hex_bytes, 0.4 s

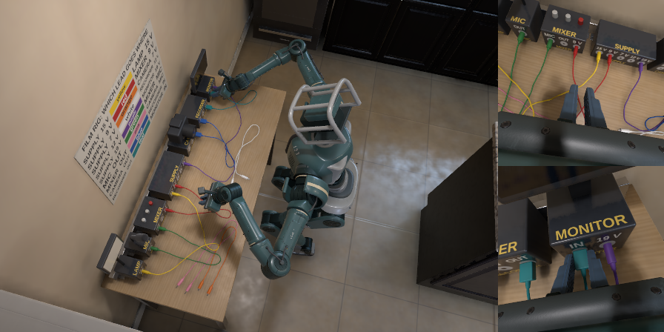R -151 1598 1242, -68 70 20, 28 0 96, 21. L -162 1444 579, -59 79 16, 25 -1 97, 12. Base. Camera 2429, 2 89 45, 100 -2 0

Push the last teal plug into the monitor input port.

7FD7FB7FC7F47F9812B15800800800800800800E4A800800800
